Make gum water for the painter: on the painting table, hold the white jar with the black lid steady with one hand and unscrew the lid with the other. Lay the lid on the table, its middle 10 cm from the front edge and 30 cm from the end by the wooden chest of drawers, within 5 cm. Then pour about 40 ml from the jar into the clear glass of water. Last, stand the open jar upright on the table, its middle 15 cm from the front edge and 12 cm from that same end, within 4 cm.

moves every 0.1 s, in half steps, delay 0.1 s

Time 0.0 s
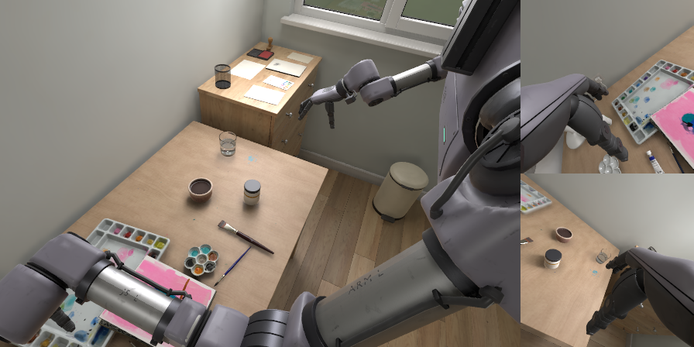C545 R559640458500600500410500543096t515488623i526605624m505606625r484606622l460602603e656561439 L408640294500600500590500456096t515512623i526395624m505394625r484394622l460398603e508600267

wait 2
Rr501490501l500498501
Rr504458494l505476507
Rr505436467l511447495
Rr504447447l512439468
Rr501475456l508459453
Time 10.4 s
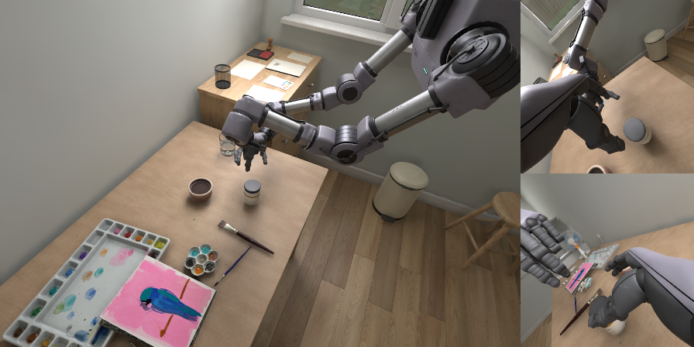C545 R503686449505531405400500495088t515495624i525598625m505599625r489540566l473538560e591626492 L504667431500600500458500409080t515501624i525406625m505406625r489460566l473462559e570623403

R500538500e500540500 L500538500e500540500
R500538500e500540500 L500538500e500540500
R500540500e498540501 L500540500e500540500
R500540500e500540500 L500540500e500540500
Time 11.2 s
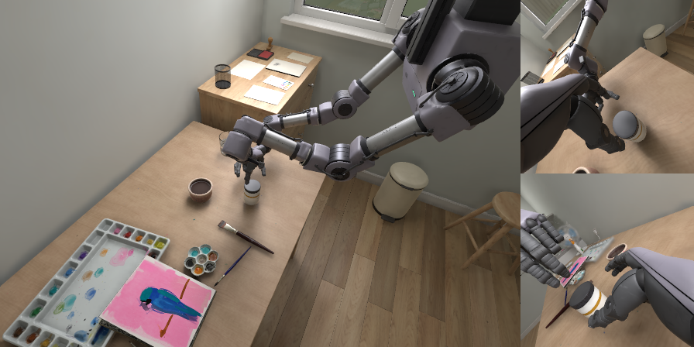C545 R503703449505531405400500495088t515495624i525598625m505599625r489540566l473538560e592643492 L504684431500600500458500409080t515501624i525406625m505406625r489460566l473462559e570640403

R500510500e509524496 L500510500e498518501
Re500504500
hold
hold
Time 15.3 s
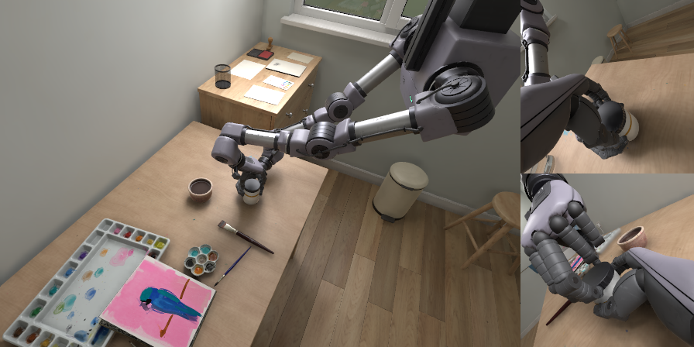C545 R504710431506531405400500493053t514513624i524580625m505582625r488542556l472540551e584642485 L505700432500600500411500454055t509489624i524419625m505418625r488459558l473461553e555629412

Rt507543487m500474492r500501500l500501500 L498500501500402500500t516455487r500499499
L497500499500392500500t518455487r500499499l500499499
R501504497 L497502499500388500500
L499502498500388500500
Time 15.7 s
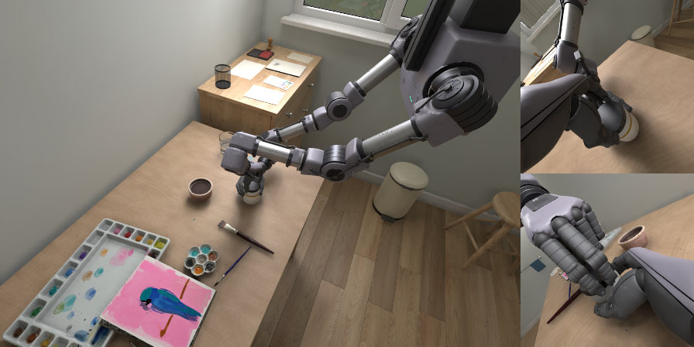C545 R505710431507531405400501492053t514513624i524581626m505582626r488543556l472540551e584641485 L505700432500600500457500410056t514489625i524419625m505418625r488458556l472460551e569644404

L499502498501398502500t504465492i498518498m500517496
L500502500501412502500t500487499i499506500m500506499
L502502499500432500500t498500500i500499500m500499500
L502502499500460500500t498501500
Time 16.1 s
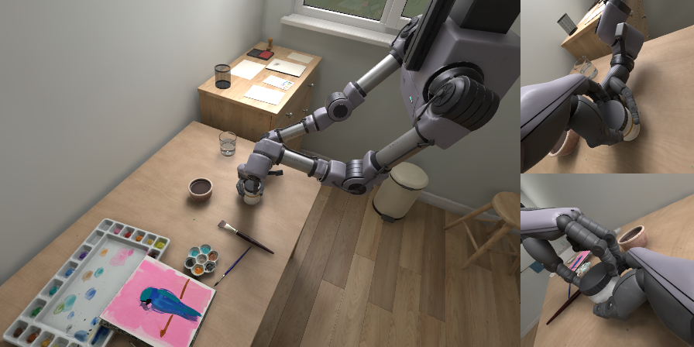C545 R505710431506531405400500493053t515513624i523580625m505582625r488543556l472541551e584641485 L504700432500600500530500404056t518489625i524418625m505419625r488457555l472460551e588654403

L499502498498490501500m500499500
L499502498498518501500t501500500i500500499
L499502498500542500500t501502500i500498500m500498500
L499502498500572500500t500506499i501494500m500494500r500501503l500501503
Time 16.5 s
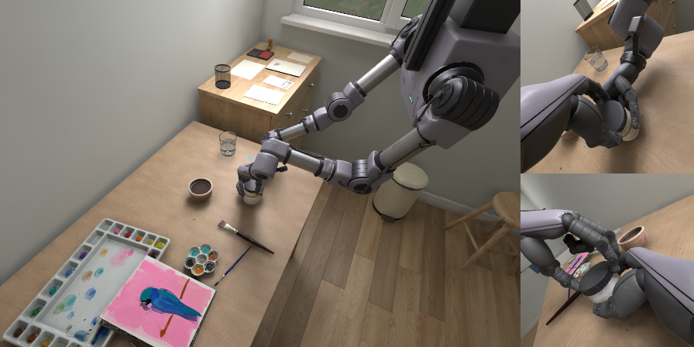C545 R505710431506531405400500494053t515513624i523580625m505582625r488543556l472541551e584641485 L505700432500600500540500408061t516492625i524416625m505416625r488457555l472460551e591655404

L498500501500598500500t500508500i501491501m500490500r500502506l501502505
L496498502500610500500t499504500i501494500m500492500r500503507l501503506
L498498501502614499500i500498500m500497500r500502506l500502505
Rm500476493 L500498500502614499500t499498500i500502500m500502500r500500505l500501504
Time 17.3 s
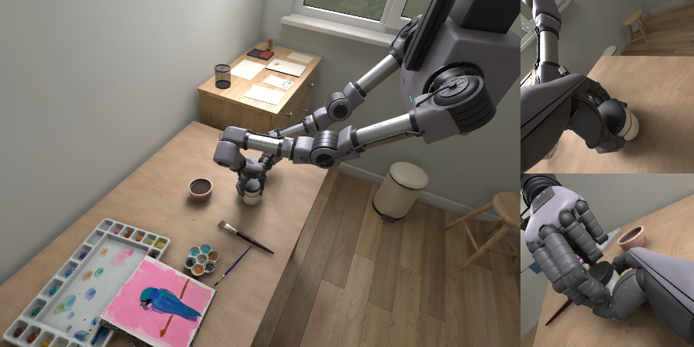C545 R505710431506531405400500494053t516513625i523580625m505582625r488543556l472541551e584641485 L504700432500600501414500448072t515496624i524410625m505409625r489460566l473463559e556630411

L501496502498522501500t500489500i499511500m500511500
L503500501498482501500t500502500i499507500m500511500
L502500499500450500500t500488499i500505500m500504499r500500499
L499500498500422500500t502469495i499512499m500511497r500500497l500500498
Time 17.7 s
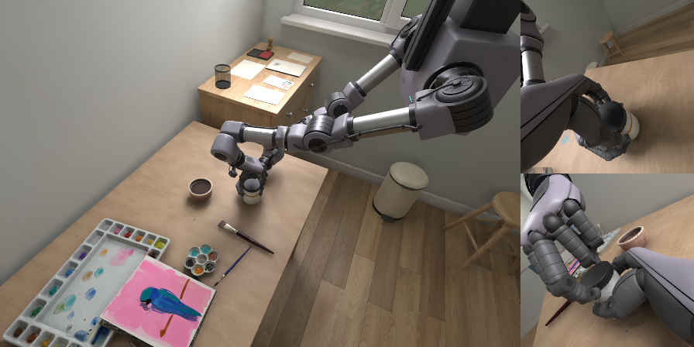C545 R504710431506531405400500494053t516513625i523580625m505582625r488543556l472541551e584641485 L505700432500600500407500464059t515492625i524418626m505418626r489460566l473463559e553625414

L497502499500398500500t504453488i499519497m500517495
L500502500500388500500i498521496m500520494r500500497l500500497
L502500499500386500500t506455486i498525495m500523493r500500497
L500500500500384500500l500500498
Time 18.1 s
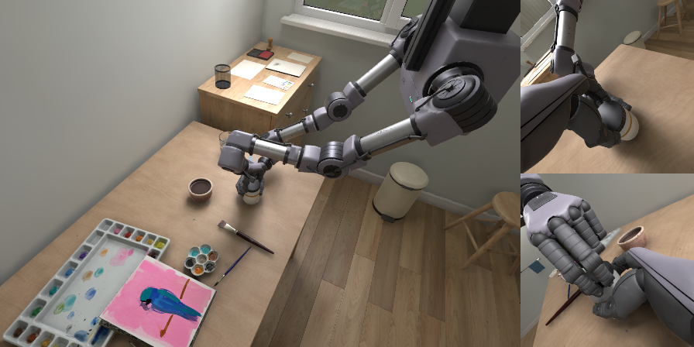C545 R504710431506531405400500494053t515513624i523580625m505582625r488543556l472541551e584641486 L504700432500600500449500414056t513488624i524417626m505417625r489460563l473463557e567642405

L500502500501386502500t505461490i498521497m500520495r500500498l500500498
L500500500501400502500t502483498i499509499m500509499r500500501l500500499
L500500500501420502500t499500500i500499500m500499500l500500501
L497502499501452502500t499500500
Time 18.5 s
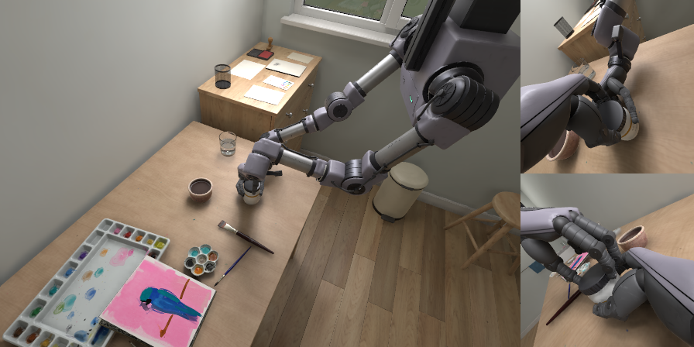C545 R505710431506531405400500494053t515513624i523580625m505582625r488543556l472541551e584641485 L505699432501600500526500403056t514489624i524418626m505417625r489460561l473463555e587654402

Lt499500500i500499500m500499500
L497500499500514500500t500500499i500499500m500499500
L498500501500536500500t500501500i500498500m500498500
L500500500498566501500t501506500i501494500m500494500r500500501l500500501
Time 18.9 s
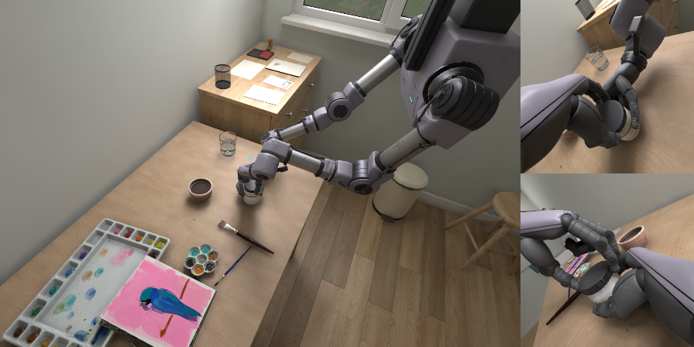C545 R505710431506531405400500494053t515513625i523580625m505582625r488543556l472541551e584641485 L505700432500600501542500409061t513491624i524415625m505415625r489460562l473463556e592655404

L500500500500596500500t501508500i501493500m500494500r500500502l500500502
L498500501500610500500t501505500i500496500m500496500r500500503l500500502
L497498499500614500500t501501500m500499500l500500502
L501498502501612497500i500502500m500501500r500500502
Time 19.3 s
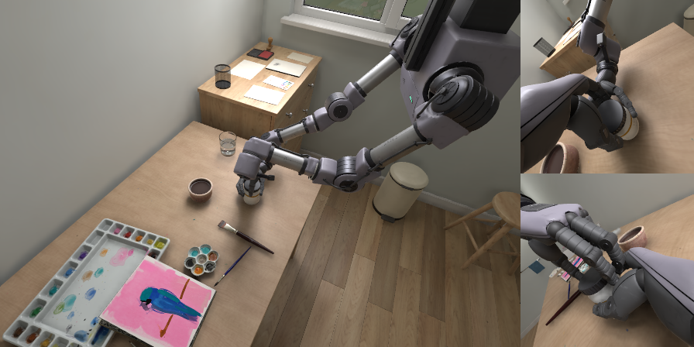C545 R505710431506531405400500494053t516513625i523580625m505581625r488543556l472541551e584642485 L504700431500600500480500402073t514497624i525409626m505409625r489460564l473463558e576649402

L501498502501614497500
L501498502500602500500
Rt503544486 L503498501500590500500t500499500
L503498501499560498500
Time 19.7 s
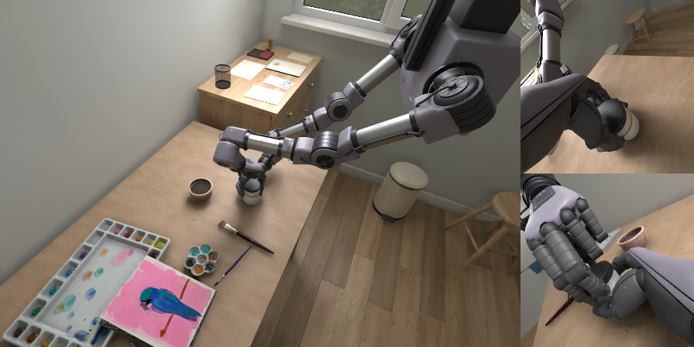C545 R504710431506531405400500494053t516513625i523580625m505581625r488543556l472541551e584641485 L504700432500600501416500446071t515496624i524410626m505410625r489460566l473463559e557631410

hold
L502500499498506501500
hold
hold
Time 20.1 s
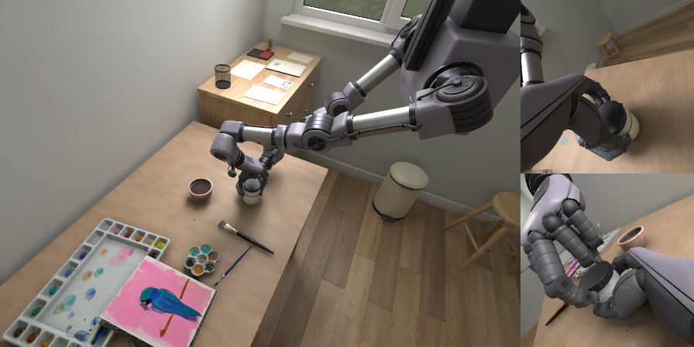C545 R504710431506531405400500494053t515513624i523580625m505582625r488543556l472541551e584641485 L504700432500600500404501471071t515496624i524410626m505410625r489460566l473463559e551622414

L502500504t500499500
L504500505t500495500i500504500m500504500
Lt500492500i499507500m500508500
L501500502500494500500t500489500i499510500m500511500
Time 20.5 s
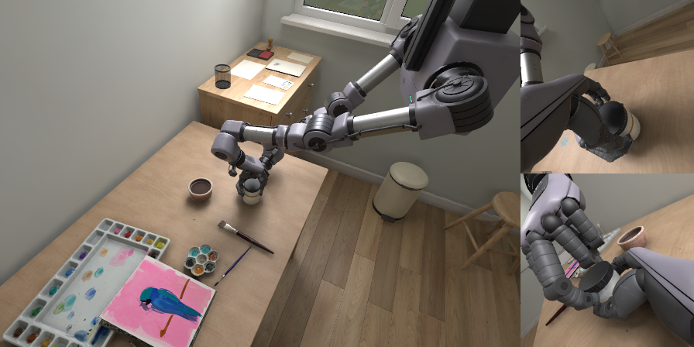C545 R505710431506531405400500494053t514513624i523580625m505582625r488543556l472541551e584641485 L505700432500600500404500471069t515495624i524411626m505411626r489460566l473463559e552623415

L501500502500472500500t501500500i499511500m500511500
L503500501500444500500t500501500i499511500
L502500499500416500500t502483499i500506499m500506498r500500499
L499500498500396500500t503462494i499510498m500511496r500500497l500500498
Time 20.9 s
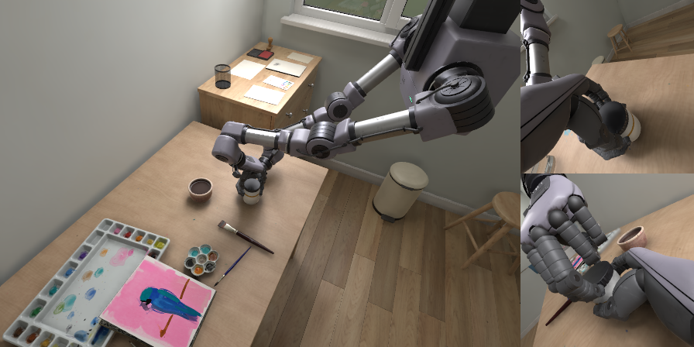C545 R504710431506531405400500494053t514513624i523580625m505582625r488543556l472541551e584641485 L505699433500600500412500452059t514495624i523421626m505421626r489460566l473463559e556630412

L498502496500388500500t505449487i499517496m500517494
L502502499500386500500t505453487i499519496r500500497l500500497
L504500500502388499500t507453487i498523496m500523494r500500497
L503500501502390499500t506464492i499518497m500517495r500500498
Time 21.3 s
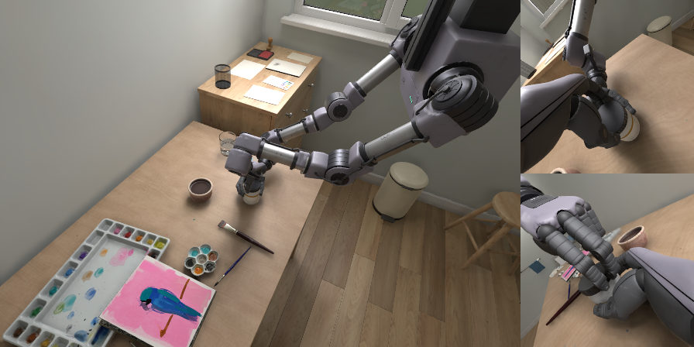C545 R505710431506531405400500494053t514512624i523579625m505581625r488543556l472541551e584641485 L505699432500600499473499404056t512490624i524419625m505420625r489460563l473463557e574647403

Rt506544486i498478495m500477493 L503502501501406502500t502488499i500506500m500506499r500500501l500500501
L503502501501428502500t501500500i500499500m500500499
L503500501500458500500t501501500m500499500
L501500502500488500500i500499500
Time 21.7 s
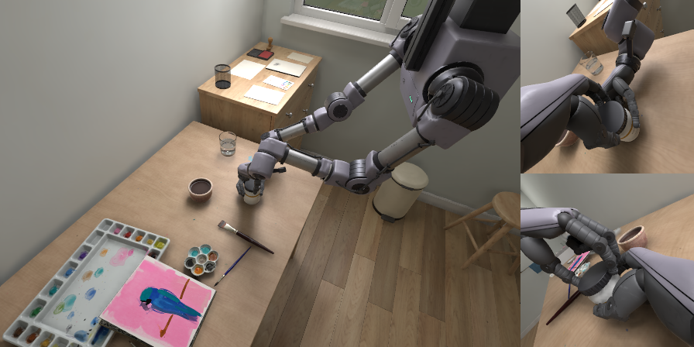C545 R505710431506531405400500494053t515512624i523579625m505581625r488543556l472541551e584641485 L505699432500600500540500408058t511491624i524418625m505418625r489460562l473463557e591655404

L500502500500516500500t501500500i500499500m500500501
L500502500500540500500t501502500i500497500m500498500
L500500500498572501500t502505500i501494500m500493500r500500501l500500501
L498500501500598500500t502505500m500492499r500500502l500500502
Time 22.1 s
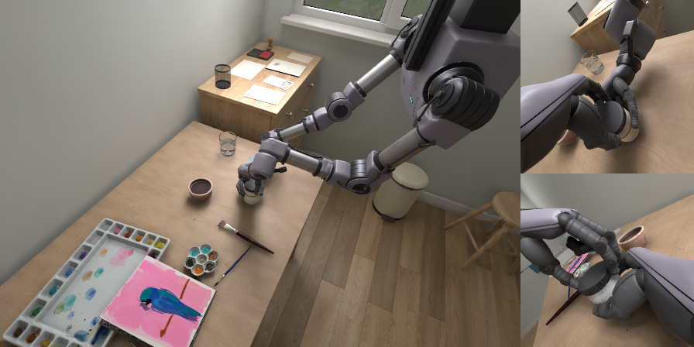C545 R505710431506531405400500494053t515512624i523579625m505581625r488543556l472541551e584641485 L505700432501600500532500405062t512493624i524417625m505417626r489460563l473463557e589655403

L496498500500612500500t502502500m500495500r500500502
L497498499500612500500t501499500m500499500r500500502
L500498500502614499500t501498500i500499500
L500498500502612499500t501497500i500502500m500502500r500500501l500500501
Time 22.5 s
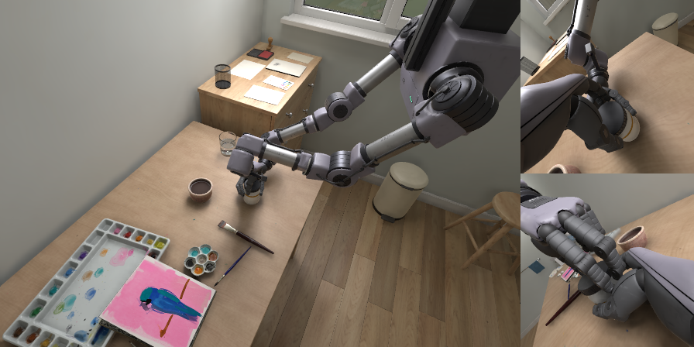C545 R505710431506531405400500494053t516512624i523579625m505581625r488543556l472541551e584641485 L505700432500600500458500409072t514497624i524412625m505410625r489460565l473463559e570645404

L501498502500604500500t501494500i500505500m500505500
L501498502497588499500t500491500i499509500m500508500
L500498500497552499500t500489500i499510500m500510500
Lt500500501i499511500m500511500
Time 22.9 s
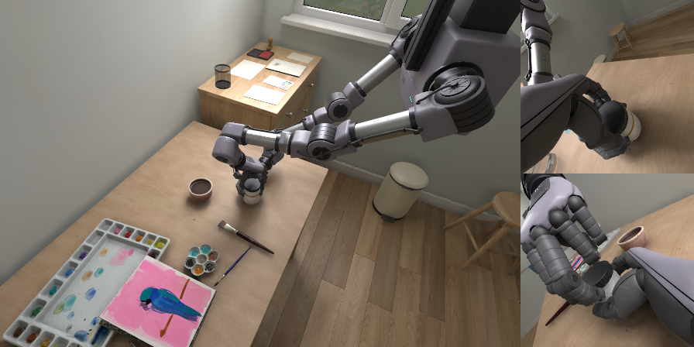C545 R505710431506531405400500494053t515512624i523579625m505581625r488543556l472541551e584641485 L505700432500600501407501462063t515493624i524416625m505415625r489460566l473463560e554626413

L503500501t500498500i500501500m500501500
L501500502500494500500t501480498i500506499m500506498r500500499l500499498
L498500501501472502500t502461493i499513498m500511497r500500497l500500497
L500500500500444500500t503452487i498521496m500519494
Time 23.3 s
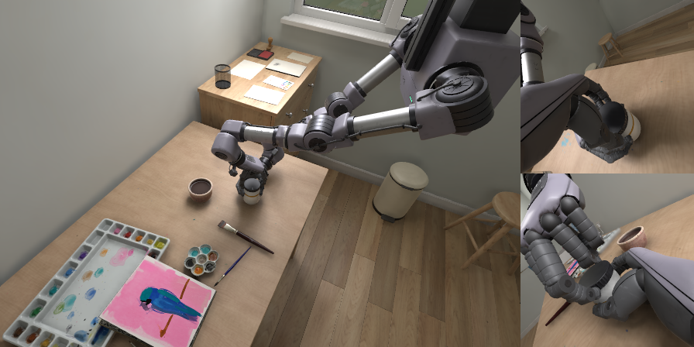C545 R505710431506531405400500494053t516512624i523579625m505581625r488543556l472541551e584641485 L505699433501600500405501469059t516493624i524419626m505419626r489460566l473463559e552623415

R503502497500500500500 L504500498500418500500i498522496m500520494r500500497l500500498
L500500500500398500500t505454486i498524495m500522493r500500497l500500498
L503500501500390500500l500500498
Rt504545486 L501500502500388500500r500500497l500500498
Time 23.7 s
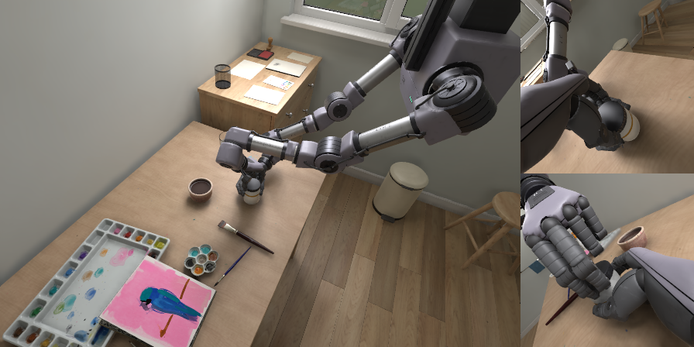C545 R505710431506531405400500494053t515512624i523579625m505581625r488543556l472541551e584641486 L505699432500600500436500423056t513489624i524418625m505419625r489460562l473462556e564639407

L501500502500388500500
R500500500 L501500502500390500500t507454486m500522494r500499497l500499498
L501500502501406502500
L500498500501428502500
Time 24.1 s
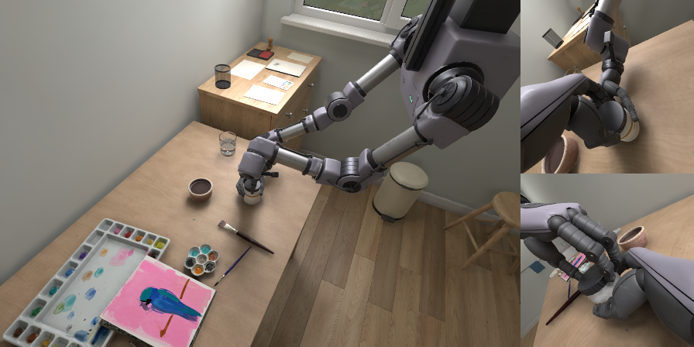C545 R505710431506531405400500494053t515512624i523579625m505581625r488543556l472541551e584641486 L505699432501600500513499401056t513489624i524419625m505419625r489460559l473462554e584653402

L498494501500460500500t507454486r500499498l500499498
L498492501500484500500
hold
hold
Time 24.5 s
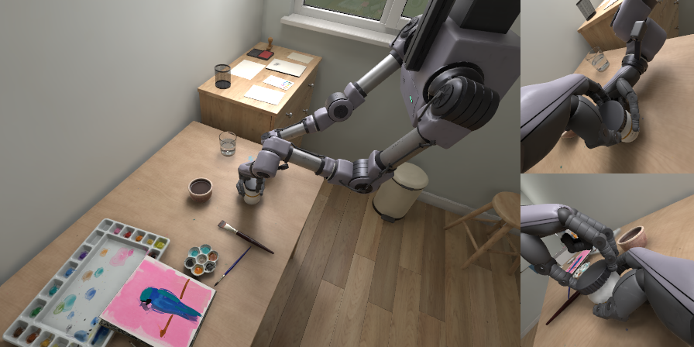C545 R505710431506531405400500494053t515512624i523579625m505581625r488543556l472541551e585642485 L505698433501600501546500411056t515489624i524419625m505419625r488458556l473461552e593655405

Lt506454486r500499500l500499499
L500500500
L502496499
L507482497500504500500
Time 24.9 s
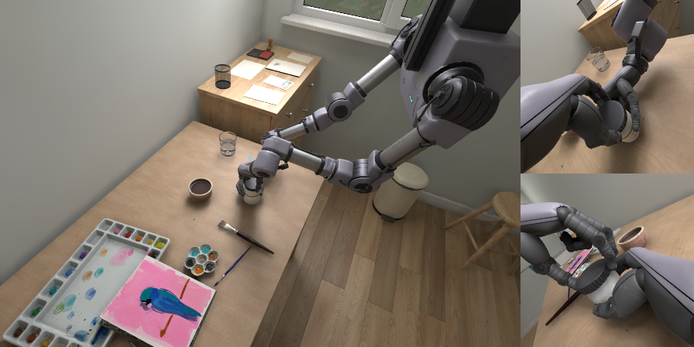C545 R505710431506531405400500494053t515512624i523579625m505581625r488543556l472541551e585642485 L505698433500600501546500411056t515489624i524418625m505419625r488457556l472460551e593655405

L518466492500506500500
L541462485500514500500
L565472479500522500500
L582498478500530500500
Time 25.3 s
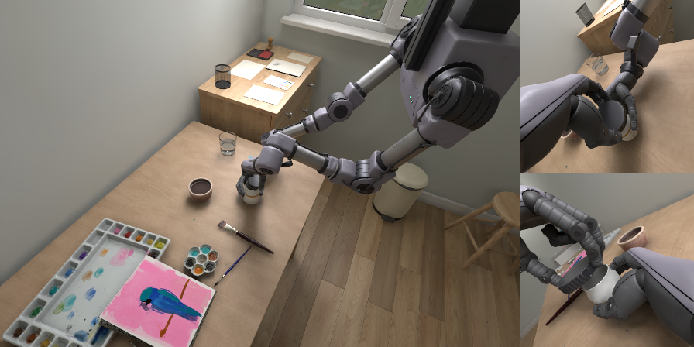C545 R505710431506531405400500494053t515512624i523579625m505581625r488543556l472541551e585642485 L510692431500600500541500409056t515489624i524418625m505419625r488457556l472460551e596656405

L587526480499534498500
L583552485499536498500
L572570491499536498500
L557576496500532500500
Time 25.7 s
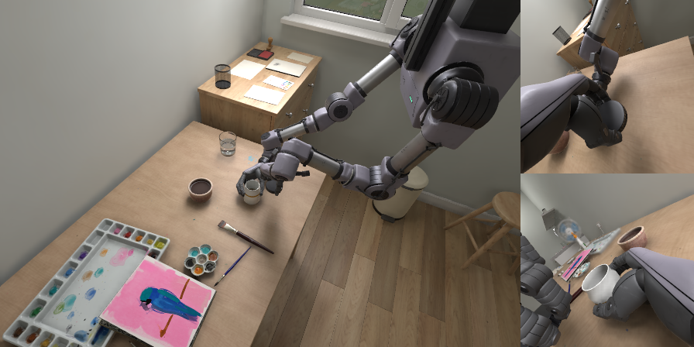C545 R505710431506531405400500494053t515512624i523579625m505581625r488543556l472541551e585642485 L527696427500600500518500402056t516489624i524418625m505419625r488457556l472460551e607659401

L544576497502530499500
L531566496502524499500
L522554495500520500500
L513540499500512500500
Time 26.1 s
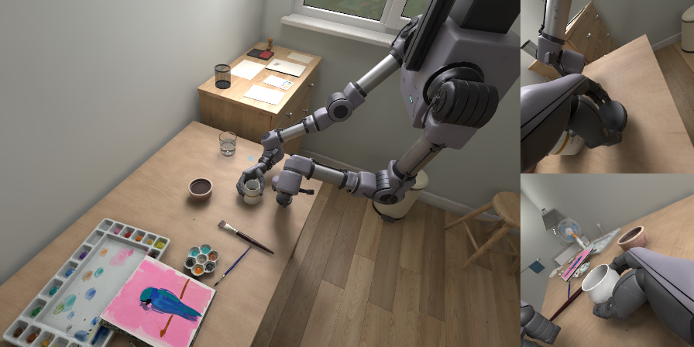C545 R505710431506531405400500494053t515512624i523579625m505581625r488543556l472541551e585642485 L537712426500600501496501400056t516489624i524418625m505419625r488457556l472460551e612660398

L506528500500506500500
L502516499
hold
hold
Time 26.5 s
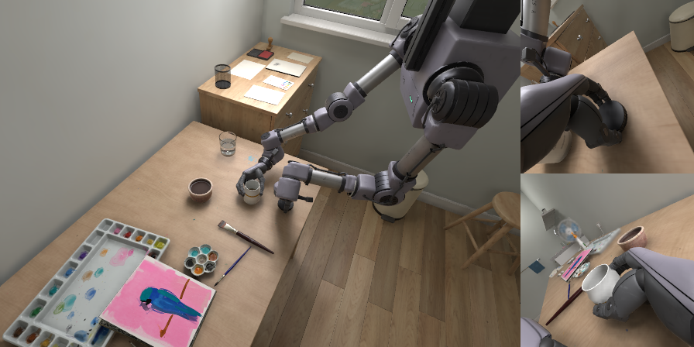C545 R505710431506531405400500494053t515512624i523579625m505581625r488543556l472541551e585642485 L539718426500600501490501401056t516489624i524418625m505419625r488457556l472460551e612660398

Lt503465492i498519497m500517496
L500502500499502498500t501488499i499506500m500506499
Lt500501500i500499500m500499500
R499498503
R490486513504498500500 L502502499500500500500i500499500m500499500
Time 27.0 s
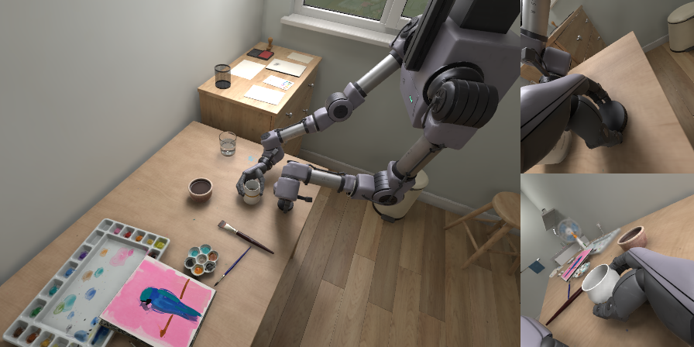C545 R505710431506531405400500494053t515512624i523579625m505581625r488543556l472541551e585642485 L539718426500600500489500401058t516491624i524418625m505419625r488457556l472460551e612660398

R479472528510494502500 L501500502500502500500t500499500i500499500m500499500
R467456546514492503500 Lt500501500i500497500m500497500
R463446561517490504500 Lt500505500i501493500m500492501r500501503l500501502
R462440570519490505500 L500500500t500508499i501491500m500488500r500502506l500501504
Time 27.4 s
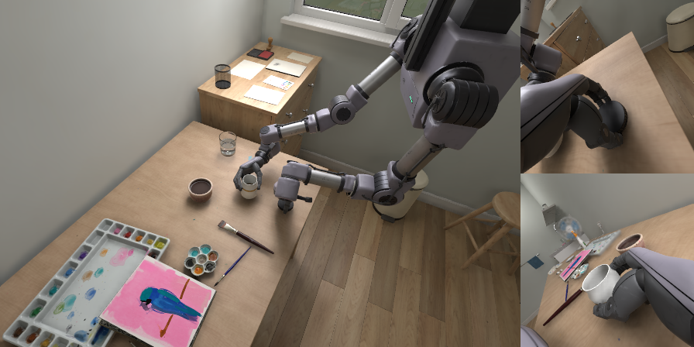C545 R501705437509537408400499490053t515512624i523579625m505581625r488543556l472541551e588644485 L539718426500600500488500401061t516493624i524416625m505417625r488457556l472460551e611660398

R464440574519492505500 L500500500500502500500t500509500i501490500m500484500r500503507l500501505
R466440579522494506500 L502498499i501492500m500484499r500501506l500501505
R470444582522494506500 L500492500t499500500i500498500m500490499r500501504l500501504
R473446585523496508500 L500480500500498500500t500501500i500497500m500497500r500500503l500501504
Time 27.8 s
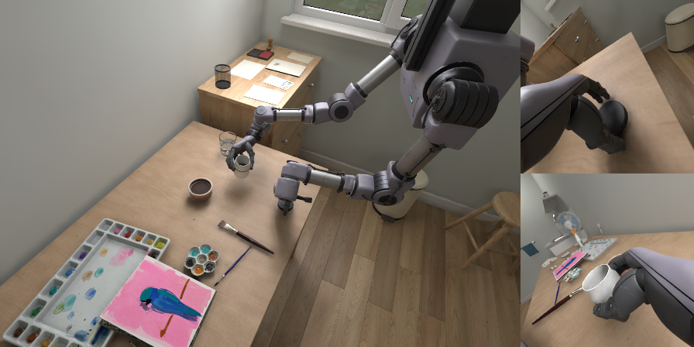C545 R493693453512551415401497484053t515512624i523579625m505581625r488543556l472541551e587644489 L539718426500600501487501401084t515502624i525404625m505401625r489460563l473461556e611660398

R476450588523498508500 L497468499500494500500m500503500
R479456589523500508500 L498458490500488500500i500499500m500505501
R480462591523502508500 L498454479500482500500t500501500i500501500m500505500
R482468592524504510500 L492456465500476500500
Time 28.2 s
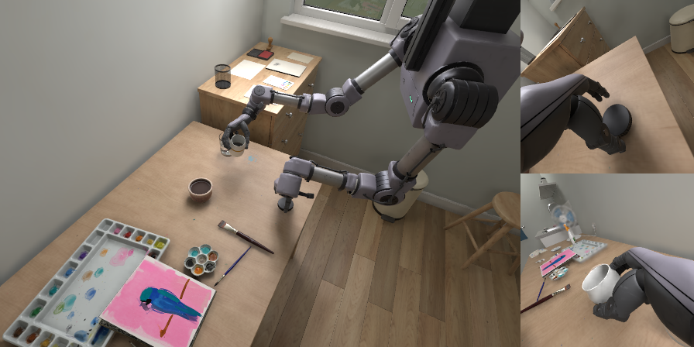C545 R487683472510565425402495482053t515512624i523579625m505581625r488543556l472541551e584642496 L539712425500600501492501400087t515503624i525402625m505400625r489460566l473462559e613660397

R481474595525506509500 L489456453500468500500i500501500m500502500
R480484595527510508500 L487460445500464500500
R479492594527514508500 L488462442499464498500
R478502592527516508500 L488462442500464500500
